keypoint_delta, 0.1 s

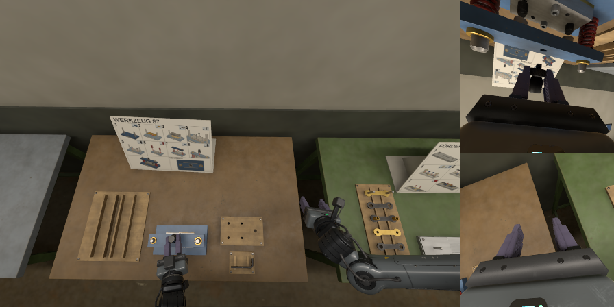R 301 727 86, 10 78 62, 99 0 -16, 58. L -217 804 -43, -21 50 84, -97 0 -24, 29. Base. Head 0 69. Camera 952, 0 93 36, 100 0 0

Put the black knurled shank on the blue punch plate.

R500500501501500499501500499 L500511492528501506472500493 B500500500
